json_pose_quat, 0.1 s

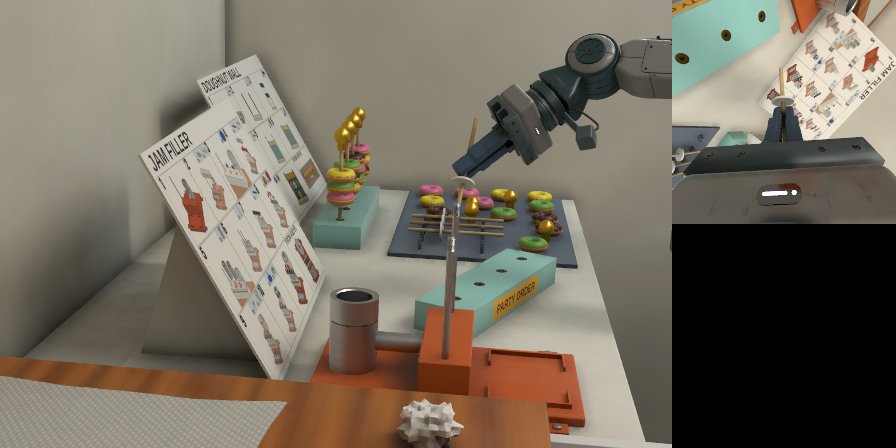R 617 194 192, 78 4 -62, 48 60 64, 5. Base. Camera 923 1522 485, -9 -96 -27, -100 9 2
{"arm": {"position": [0.617, 0.194, 0.192], "rotation": [0.379, 0.394, 0.810, 0.212], "gripper": 0.005}, "base": [0.000, 0.000, 0.000]}

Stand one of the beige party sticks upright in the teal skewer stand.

{"arm": {"position": [0.622, 0.224, 0.183], "rotation": [0.389, 0.257, 0.870, 0.159], "gripper": 0.000}}
